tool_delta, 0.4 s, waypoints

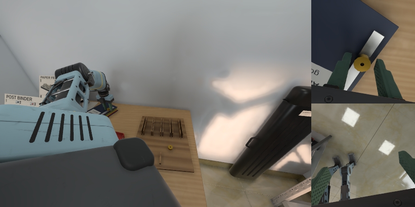R 506 228 -197, 0 100 0, 56 0 -83, 110. L -372 478 667, 0 100 1, 98 0 -22, 38. Base. Head 56 33. Camera 536, 0 54 84, 100 0 0

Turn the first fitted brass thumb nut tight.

R500500501 L500499499500500499462 B500500501
